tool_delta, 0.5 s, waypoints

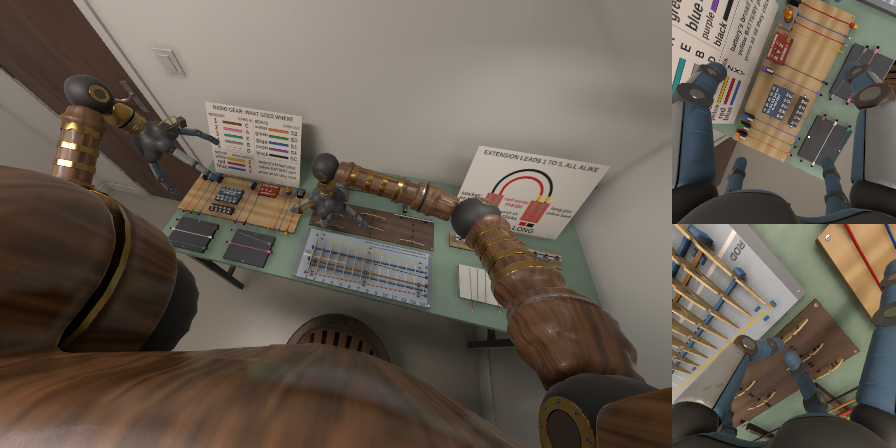R -28 758 457, 0 100 -1, 24 1 97, 8, tips 0 -14 179, 146 0 158, 0 13 179, -146 0 158. L -485 572 560, 32 94 13, 79 -18 -59, 195, tips 0 110 179, 110 0 179, 0 -110 179, -110 0 179. Base. Camera 1634, 0 87 50, 100 0 0

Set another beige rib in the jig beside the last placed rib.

R500501530499501499501t500500500i500500500m500500500r500500500 L500500500 B500500500
